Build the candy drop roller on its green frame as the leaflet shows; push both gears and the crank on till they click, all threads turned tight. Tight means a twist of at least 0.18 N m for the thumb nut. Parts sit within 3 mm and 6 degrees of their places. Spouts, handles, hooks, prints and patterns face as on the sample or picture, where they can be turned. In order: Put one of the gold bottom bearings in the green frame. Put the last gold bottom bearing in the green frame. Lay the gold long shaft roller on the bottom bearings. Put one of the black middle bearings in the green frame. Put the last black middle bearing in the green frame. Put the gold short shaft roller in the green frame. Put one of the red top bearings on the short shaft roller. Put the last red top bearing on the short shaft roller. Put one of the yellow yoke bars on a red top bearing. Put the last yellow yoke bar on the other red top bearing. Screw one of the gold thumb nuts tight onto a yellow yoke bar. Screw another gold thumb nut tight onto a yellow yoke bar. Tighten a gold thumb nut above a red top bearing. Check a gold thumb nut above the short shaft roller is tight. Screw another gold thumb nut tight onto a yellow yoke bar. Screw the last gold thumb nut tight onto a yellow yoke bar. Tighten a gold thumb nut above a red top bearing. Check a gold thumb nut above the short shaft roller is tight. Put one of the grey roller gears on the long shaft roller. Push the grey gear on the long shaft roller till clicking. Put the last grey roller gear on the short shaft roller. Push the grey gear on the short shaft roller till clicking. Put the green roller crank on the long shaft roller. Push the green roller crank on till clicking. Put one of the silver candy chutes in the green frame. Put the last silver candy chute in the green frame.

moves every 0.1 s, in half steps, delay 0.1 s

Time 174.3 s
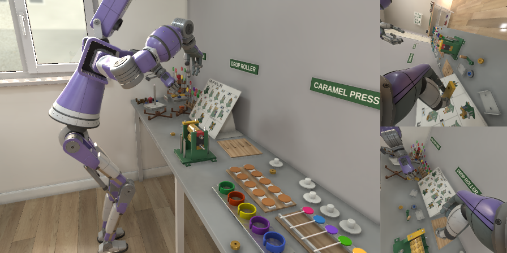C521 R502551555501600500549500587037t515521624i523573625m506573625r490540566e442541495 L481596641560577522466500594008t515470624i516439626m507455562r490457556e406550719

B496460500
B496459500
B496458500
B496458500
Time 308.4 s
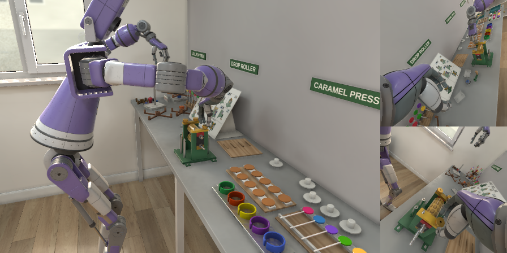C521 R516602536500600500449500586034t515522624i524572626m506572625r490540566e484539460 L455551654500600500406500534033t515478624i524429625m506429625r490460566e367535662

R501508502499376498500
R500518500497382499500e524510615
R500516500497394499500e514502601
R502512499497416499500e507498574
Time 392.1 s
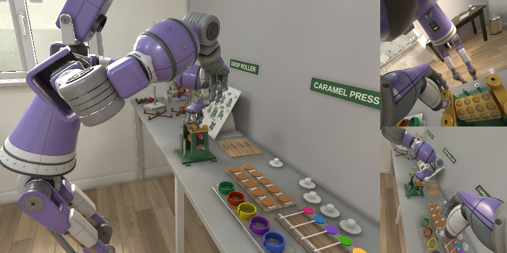C521 R514551442500600500550500587034t515522624i523571625m506572625r490540566e452533378 L504606531500600499581501559020t515472624i524437625m506437624r490457555e456549554

L501494502502468499500t500501500i500498500m500498500e488488547
L501490502502440499500t500502500i500497500m500497500
L500486504502408499500t500505500i500494500m500494500r500501502
L499484503499388498500r500501505e434488632
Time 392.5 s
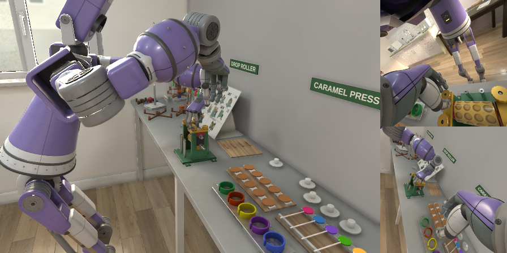C521 R514551441500600500550500587034t515522624i523571625m506572625r490540566e452533378 L504605531500600501560499580026t515475624i524434625m506434624r490457555e454547562

L499488503499378498500t500502500i499496500m500496501r500501506e423482625
L500494500499376498500r500501505e424474605
L499500498497390499500r500501505
L499498498497402497500r500501504e451450552
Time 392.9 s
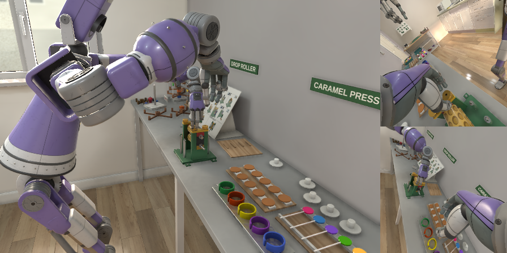C521 R514551442500600500550500587034t515522624i523571625m506572625r490540566e452533378 L504603531500600502481498598034t515478624i524429625m506429625r490459562e440544586

L500498500497414499500e469430526
L500498500499424498500r500500502
L500500500499432498500r500500501
L497502499498436501500e499454492
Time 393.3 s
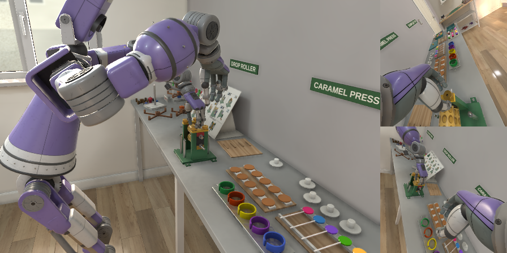C521 R514551442500600500550500587034t515522624i523571625m506572625r490540566e452533378 L504603531500600501430499572034t515478624i523429625m506429625r490460566e433531593

L497500499498434501500e498494501
L500500500500432500500e501522504
L503498501499428498500
L502498499499410498500
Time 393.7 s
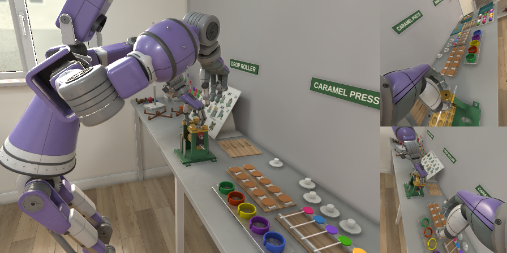C521 R514551442500600500550500587034t515522624i523571625m506572625r490540566e452533378 L503603531499600501406499533034t515478624i523429625m506429625r490460566e433528592

L501500497499394498500e542512459
L504500499502382499500
L504498499502380499500e564508420
L502500499500378500500
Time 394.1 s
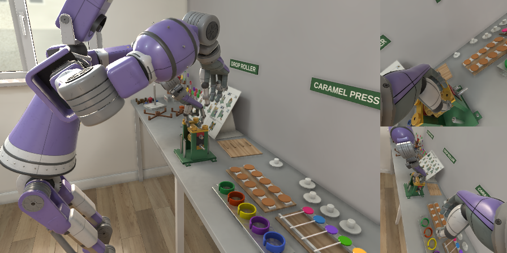C521 R514551442500600500550500587034t515522624i523571625m506572625r490540566e452533378 L504603531500600500408500460034t515478624i523429625m506429625r490460566e441531585

L500502500500378500500e557524408
L500508500501378502500
L499514498503378501500e541538410
L497518499501388502500e531532418
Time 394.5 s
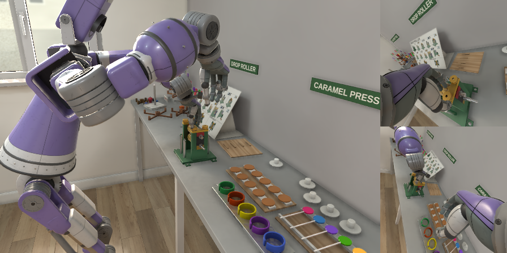C521 R514551442500600500550500587034t515522624i523571625m506572625r490540566e452533378 L504604531500600500469500405034t515478624i523429625m506429625r490460566e452536568

L499514498500404500500e522526432
L500508500500442500500
hold
L500500500502496499500
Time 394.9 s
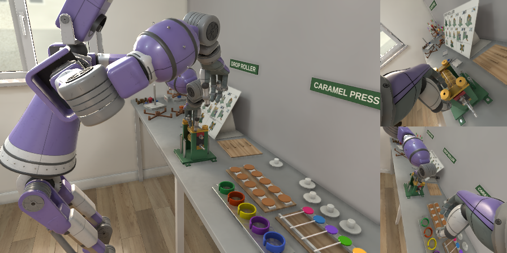C521 R514551442500600500550500587034t515522624i523571625m506572625r490540566e452533378 L504606531500600500526500403034t515478624i523429625m506429625r490460566e456542555

hold
hold
L500500500498504501500t500498500i500501500m501502500
L500498500498506501500t500495500i500507500m501505500e500486504
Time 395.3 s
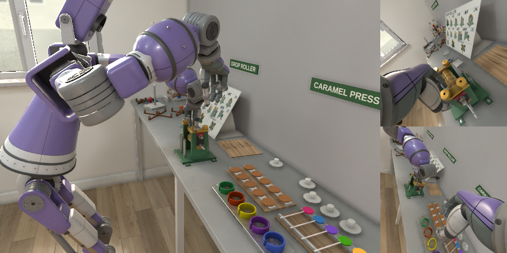C521 R514551442500600500550500587034t515522624i523571625m506572625r490540566e452533378 L504606531500600501526501403033t515477624i523429625m506429625r490460566e456542554

L500498500498506501500t500495500i500509500m500505500e501480502
L500498500500512500500t500495500i500504500m500505500e500480504
L500500500500534500500t500496500i500504500m500505500
L500500500500560500500t500499500i500501500m500501500
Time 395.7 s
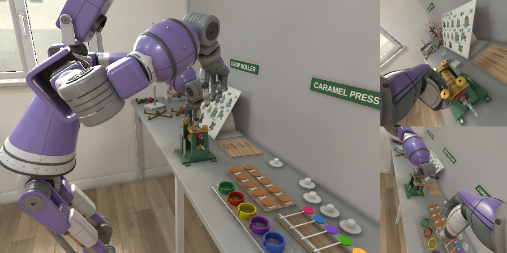C521 R514551442500600500550500587034t515522624i523571625m506572625r490540566e452533378 L504606531500600500518500402022t515472625i524435625m506435626r490460566e456539555

L499500503500588500500t500494498i499505499m500503498r500500499
L500502500500610500500t501486496i499507498m500506497r500500497
L500502500500616500500t501482494i499509497m500508497
L500500500500620500500r500500497e453470586
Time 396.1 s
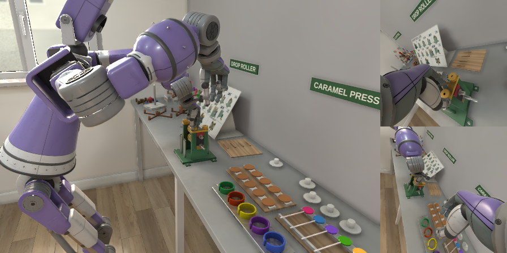C521 R514551442500600500550500587034t515522624i523571625m506572625r490540566e452533378 L504606531500600500454500411019t516471624i524437625m506436625r490460564e453534565

L501500502498620501500t501482494i499510497m499508497r500500497
L501500502498620501500e440480584
L498500501498622501500r500500497
L498500501500618500500e447484558
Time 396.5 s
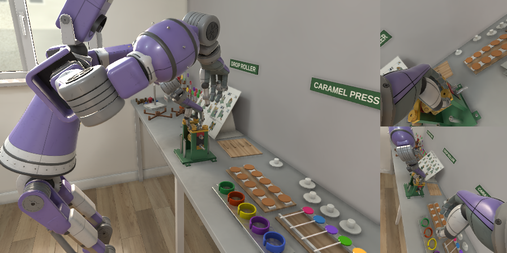C521 R514551442500600500550500587034t515522624i523571625m506572625r490540566e452533378 L504606531500600500403500475018t516470624i524437625m506437625r490460561e443530582

L498502501498602501500t500483495i498510497r500499497
L498502501498584501500e480474514
L501502502498572501500
L503500501498562501500r500499498e497500503
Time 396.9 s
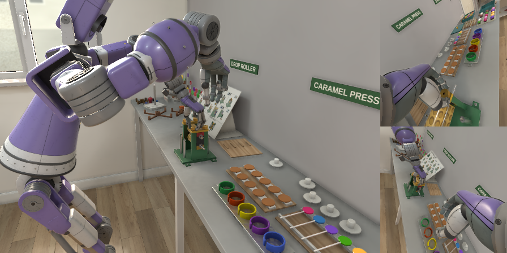C521 R514551442500600500550500587034t515522624i523571625m506572625r490540566e452533378 L503606531500600501410500543018t515470624i524437625m506436625r490459557e435526591

L503500501498558501500e494548517
L501502502500562500500
L501500502500570500500e501584508
L501500502500582500500e514588491
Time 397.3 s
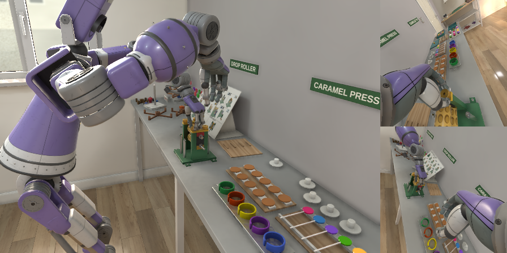C521 R514551442500600500550500587034t515522624i523571625m506572625r490540566e452533378 L504606531500600500436500577018t515470624i524437625m506436625r490458556e434532593

L501502502500594500500
L501502502500610500500
L503502501500618500500
L502502499500624500500e577512386
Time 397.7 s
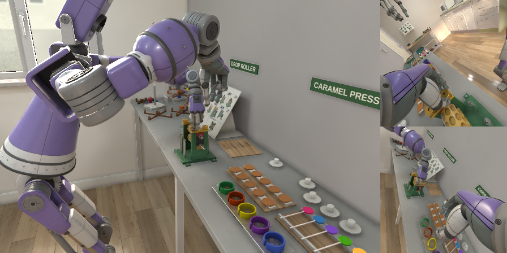C521 R514551442500600500550500587034t515522624i523571625m506572625r490540566e452533378 L504606531500600500500500600018t515470624i524437625m506436625r490458556e439547587

L500502500501620497500
L500500500502612499500
L500500500502592499500
L499500498504558500500
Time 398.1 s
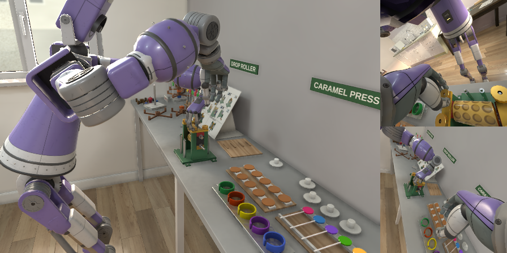C521 R514551442500600500550500587034t515522624i523571625m506572625r490540566e452533378 L504606531500600498571502570018t515470624i524437625m506437625r490458556e453549564

hold
L500500500
Lm501506498r500499500
Lt501486496i499507498m500504498
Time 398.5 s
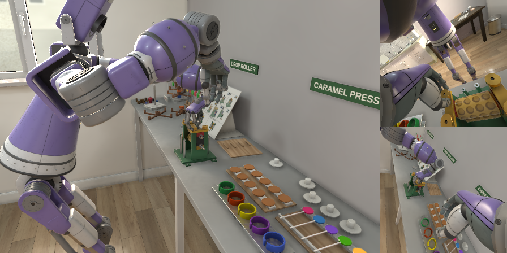C521 R514551442500600500550500587034t515522624i523571625m506572625r490540566e452533378 L504606531499600499582501557018t515471624i524438625m506437625r490458556e456549553

L500500500502498499500t500495499i499502499m500502499
L501498502502494499500t500501500i500499500m499500500r500501500
L501498502502492499500t500501500m500499500
L501498502504488499500t500501500i500498500m500498500
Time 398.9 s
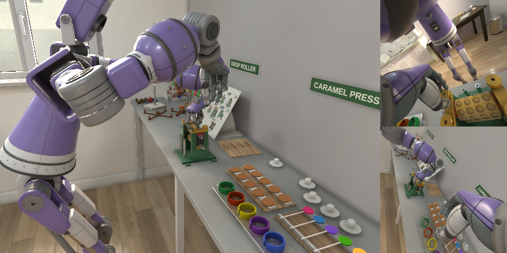C521 R514551442500600500550500587034t515522624i523571625m506572625r490540566e452533378 L504606531499600499580501559021t515473624i524437625m506436625r490458556e456549553

L503496501502466499500t500502500i500497500m500498500e486492548
L501490502502440499500t500505500i500493500m500494500r500500502
L500486504502410499500t500504500r500501505
L499484503499388498500r500501505e433490634
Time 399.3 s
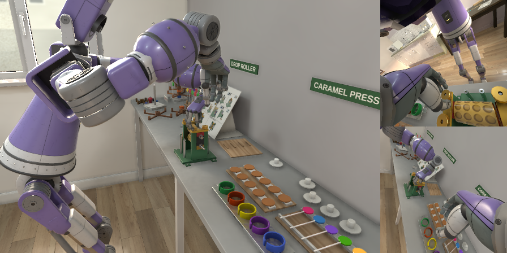C521 R514551441500600500550500587034t515522624i523571625m506572625r490540566e452533378 L504605531500600501559500580030t515477624i524431625m506432625r490458557e453548562

L498488501499380498500m501498500r500501506e421484626
L498494501497380499500r500501505e425476603
L499500498497390499500r500501504
L502498499497398499500e451448552
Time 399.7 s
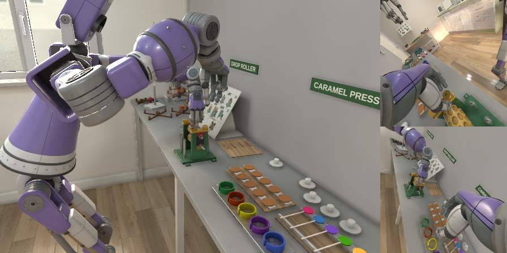C521 R514551442500600500550500587034t515522624i523571625m506572625r490540566e452533378 L504603532500600501482499598034t515478624i524429625m507429625r490460564e440545587

L499500498499410498500r500500501
L500500500499422498500e486426507
L497500499498430501500
L497500499498432501500e500464494
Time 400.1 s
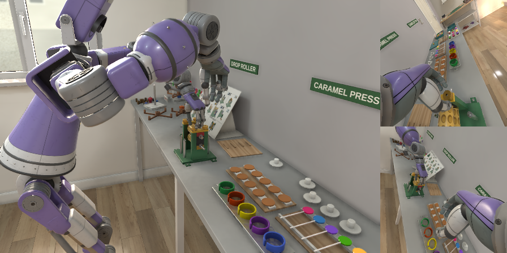C521 R514551442500600500550500587034t515522624i523571625m506572625r490540566e452533378 L504603532500600501429500570034t515478624i524429625m507429625r490460566e433533593

L497500499498430501500
L502500499500426500500
L504498500499418498500
L504500499499402498500
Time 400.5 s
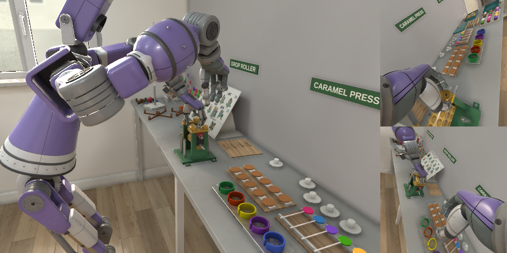C521 R514551442500600500550500587034t515522624i523571625m506572625r490540566e452533378 L503603531499600500404499528034t515478624i524429625m507429625r490460566e433528592

L502498499500388500500e549512449
L502500499500382500500
L502500499502378499500e565510416
L502500499502376499500
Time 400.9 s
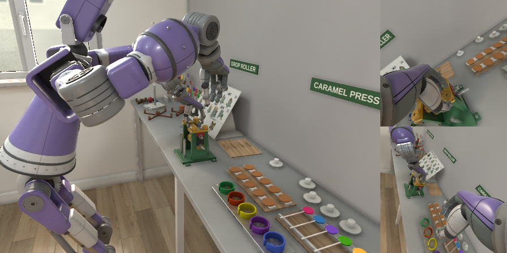C521 R514551442500600500550500587034t515522624i523571625m506572625r490540566e452533378 L504603531500600499412500452034t515478624i524429625m507429625r490460566e442531584

L499502498503378501500e553526408
L499510498501378502500
L499516498501380502500e536540414
L497520499501392502500e529530423
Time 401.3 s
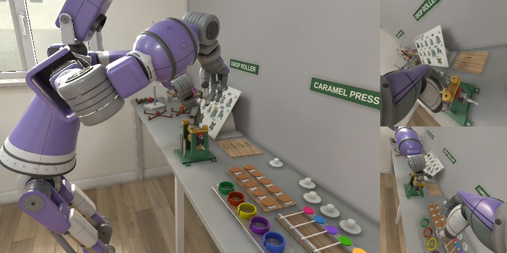C521 R514551442500600500550500587034t515522624i523571625m506572625r490540566e452533378 L504604531501600499478500402034t515478624i524429625m507429625r490460566e452536566

L500512500501418502500e518520444
L500506500500456500500
L498504501500486500500
hold
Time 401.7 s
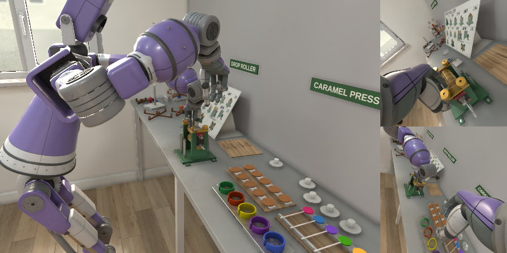C521 R514551442500600500550500587034t515522624i523571625m506572625r490540566e452534378 L504606531500600500526500403034t515478624i524429625m507429625r490460566e456542555

hold
L502500499500504500500t500495500i500504500m500504500
L502500499500506500500t500489500i500510500m500509500
L500498500500508500500t500495499i499502500m500501500
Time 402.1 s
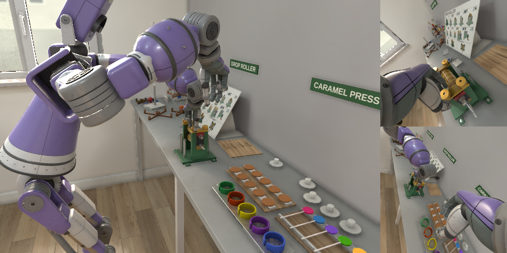C521 R514551442500600500550500587034t515522624i523571625m506572625r490540566e452533378 L504606531500600500525500403029t515476624i524431625m507431625r490460566e456542555

L500498500500512500500t501485496i499507498m499506498r500499498
L500500500500536500500t503475491i498511496m499511495r500500497
L500500500500562500500t504468487i498516495m499515494r500500497
L499498503500592500500t503470488r500500497e479466559
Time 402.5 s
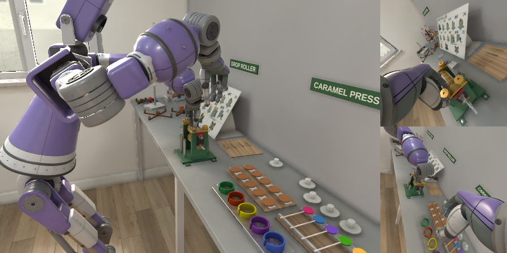C521 R514551441500600500550500587034t515522624i523571625m506572625r490540566e452534378 L504606531500600500507500400018t515469624i524436625m506436624r490460563e456541556

L499500503500612500500t503470487i498516495r500500497
L499500503500622500500m500513495r500500497e461462583
L501500502500620500500t503469487r500499497
L501498502500610500500r500499497e449474581
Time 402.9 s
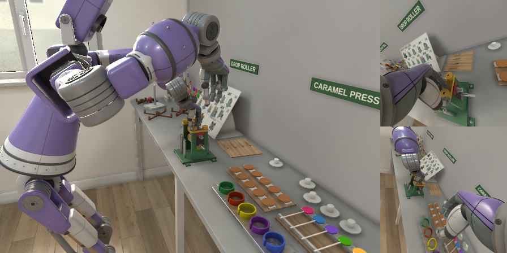C521 R514551442500600500550500587034t515522624i523571625m506572625r490540566e452533378 L504606531500600500436500423017t516469624i524437625m506436624r490460560e451534570

L501500502498598501500
L501500502498584501500e455486557
L501500502500574500500r500499499
L503500501500568500500
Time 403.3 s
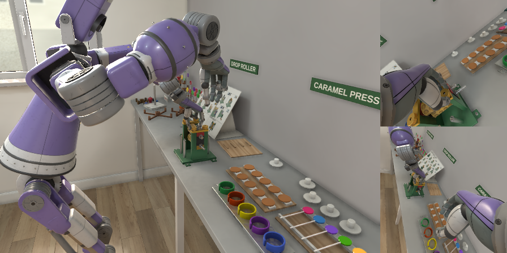C521 R514551442500600500550500587034t515522624i523571625m506572625r490540566e452533378 L503606531500600500402500479017t516469624i525436625m506436624r490459557e441531584

L503500501498566501500e471490530
L502500499497564499500
L500500500498564501500t502470487r500499499
L500500500500562500500
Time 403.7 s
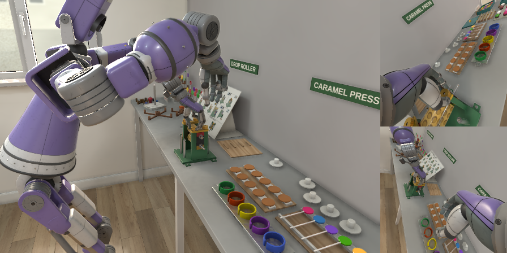C521 R514551442500600500550500587034t515522624i523571625m506572625r490540566e452533378 L503606531500600500403500526017t516469624i524437625m506436624r490458556e435529590

L500500500500562500500
L502500499500560500500
L502500499500560500500e496542512
L502500499500562500500
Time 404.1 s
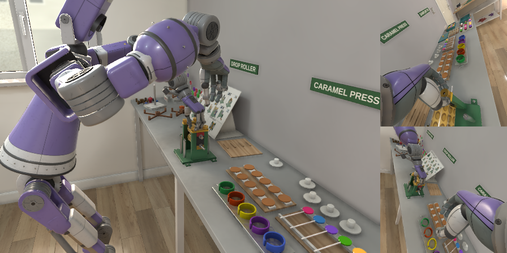C521 R514551442500600500550500587034t515522624i523571625m506572625r490540566e452533378 L504606531500600500422500563017t515469624i524437625m506436624r490457556e434526591

L500500500500564500500
L499500498500566500500t502471488i497514495
L499500498500566500500
L499500498500566500500
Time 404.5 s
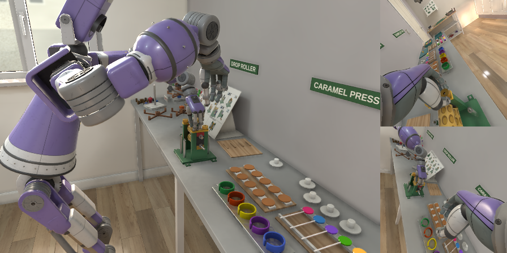C521 R514551442500600500550500587034t515522624i523571625m506572625r490540566e452533378 L504606532500600500457500590017t516469624i524436625m506437624r490457556e434539592

L499500498500566500500e535526461
L499500498501566502500
L499500498501564502500t498471487i498515494m500511495
L497500499500552500500
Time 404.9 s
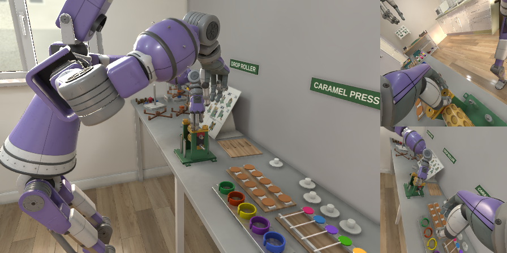C521 R514551442500600500550500587034t515522624i523571625m506572625r490540566e452533378 L504606532500600500501500600017t519469624i523436625m505438624r490457556e441546585

L496498500500536500500
L498500501500498500500t495470487i498517494
hold
hold
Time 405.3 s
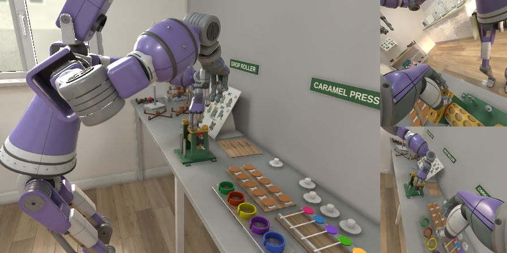C521 R514551442500600500550500587034t515522624i523571625m506572625r490540566e452533378 L504606532500600499515501599017t519469624i524435625m505438624r490457556e444548580

L499500498t495471487
hold
hold
L499500498500508500500
L499500498500518500500t494470487
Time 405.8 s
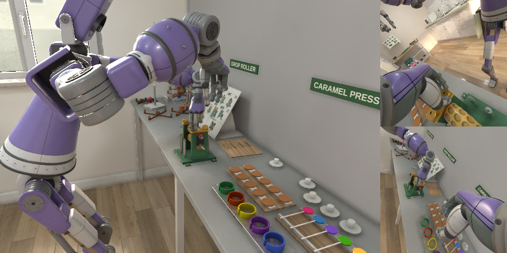C521 R514551442500600500550500587034t515522624i523571625m506572625r490540566e452533378 L504606532500600499514501599017t518469624i524436625m505437624r490457556e444548581

L499500498500518500500
hold
hold
Lt497474490i497515495m500510496
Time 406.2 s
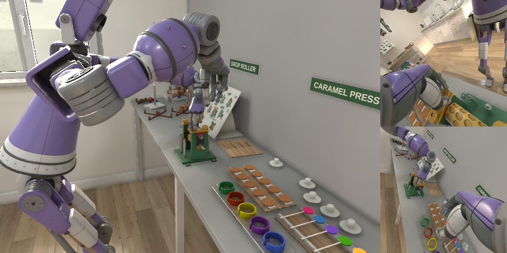C521 R514551442500600500550500587034t515522624i523571625m506572625r490540566e452533378 L504606532500600499522501598017t519469624i524435625m505438624r490457556e445548579

Lt496487496i499507498m501505498
Lt499500500i501500500m500499500
Lt500501500i501499500
Lt499501500i500498500m500498500
Lt499501500i500498500m500498500
Lt499503499i500496500m500496500
Lt497507499i500495500m500493500r500502504
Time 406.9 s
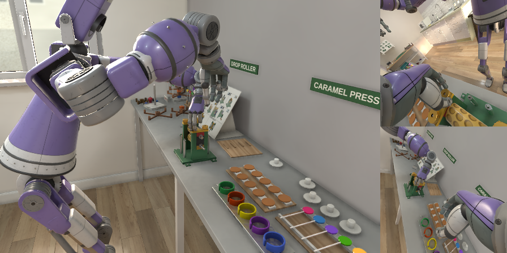C521 R514551442500600500550500587034t515522624i523571625m506572625r490540566e452533378 L504606531500600499522501597023t519472624i524433625m505435624r490457556e445548579

Lt496506500i500497500m501494501r500503506
Lt497503501m501497501r500502508
hold
Li499500500r500500504
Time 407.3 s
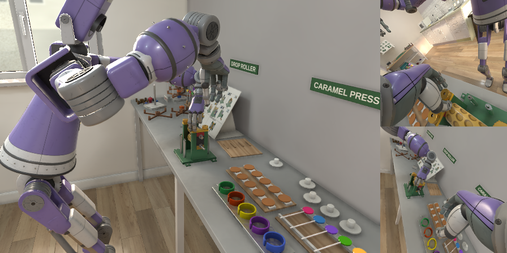C521 R514551442500600500550500587034t515522624i523571625m506572625r490540566e452533378 L504606531500600499523501597034t516478624i524429625m506429625r490460562e445548579

L501498502
L501486502
L500470500
L503468501500488500500e494478513
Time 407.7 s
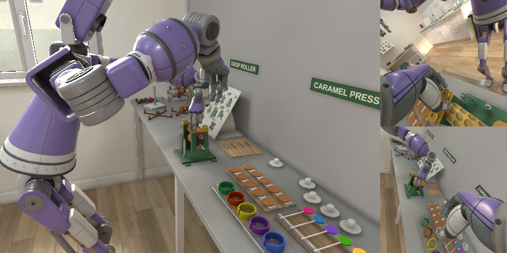C521 R514551442500600500550500587034t515522624i523571625m506572625r490540566e452533378 L504606532500600499522501597034t515478625i523429625m506429625r490460566e445548579

L508478504500472500500e487480522
L515490505500452500500e478486532
L519496506500436500500e472486538
L522500509500420500500e467480542
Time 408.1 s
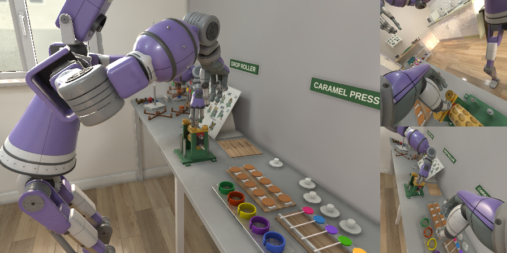C521 R514551442500600500550500587034t515522624i523571625m506572625r490540566e452533378 L506601532500600500505500600034t515478625i523429625m506429625r490460566e443544583

L525502510500408500500e466468540
L527498509500406500500e476452526
L526500507500410500500e486432509
L524498508499418498500e500418489
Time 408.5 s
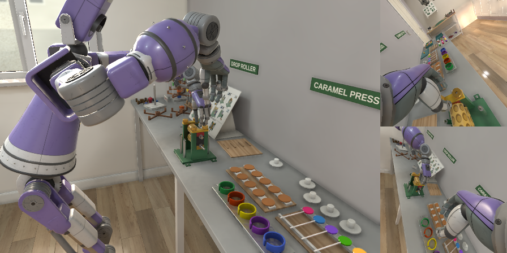C521 R514551442500600500550500587034t515522624i523571625m506572625r490540566e452533378 L511601534500600500447500585034t515478625i523429625m506429625r490460566e437538590

L522500507500424500500e508420476
L517500506500436500500e511440472
L512512504500454500500e510476481
L510522503499470498500e508508493
